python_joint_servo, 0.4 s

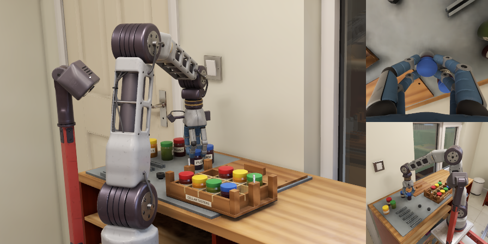R joints -29 8 110 0 62 -38, 712 219 67, 0 0 -100, 38 92 0, 25, tips 19 -20 146, 18 21 146, -18 20 146, -18 -20 146. Torso joints 246. Base. Camera -418 -1314 601, 56 80 -22, 81 -58 -5
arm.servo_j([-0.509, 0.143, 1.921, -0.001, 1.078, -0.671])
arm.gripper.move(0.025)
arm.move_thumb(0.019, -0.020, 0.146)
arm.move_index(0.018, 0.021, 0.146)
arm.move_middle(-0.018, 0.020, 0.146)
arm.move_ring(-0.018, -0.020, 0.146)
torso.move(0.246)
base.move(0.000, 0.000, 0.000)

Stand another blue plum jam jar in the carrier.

arm.servo_j([-0.509, 0.139, 1.914, 0.000, 1.089, -0.670])
arm.gripper.move(0.010)
arm.move_thumb(0.018, -0.011, 0.143)
arm.move_index(0.018, 0.009, 0.142)
arm.move_middle(-0.018, 0.008, 0.141)
arm.move_ring(-0.018, -0.006, 0.141)
